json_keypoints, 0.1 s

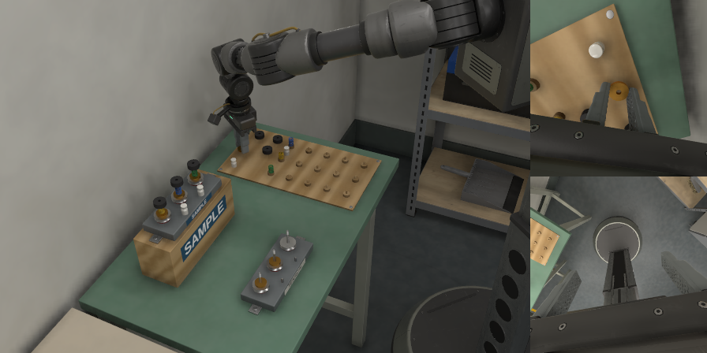R 306 -81 478, 0 0 -100, 0 -100 0, 110. L 502 570 30, 1 0 -100, 99 11 1, 25. Base. Camera -889 999 1125, 72 -26 -64, -37 -93 -5
{"right": {"points": [306.4, -81.2, 598.0, 306.2, -16.2, 478.0, 306.3, -146.2, 478.1]}, "left": {"points": [501.8, 570.4, 149.9, 524.6, 572.8, 30.1, 480.3, 568.0, 29.8]}, "base": [0.0, 0.0, 0.000]}

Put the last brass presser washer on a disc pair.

{"right": {"points": [305.4, -81.3, 598.2, 305.4, -16.3, 478.1, 305.5, -146.3, 478.2]}, "left": {"points": [492.3, 571.2, 196.7, 512.9, 573.0, 76.7, 472.6, 568.6, 76.6]}, "base": [0.1, 0.0, 0.000]}
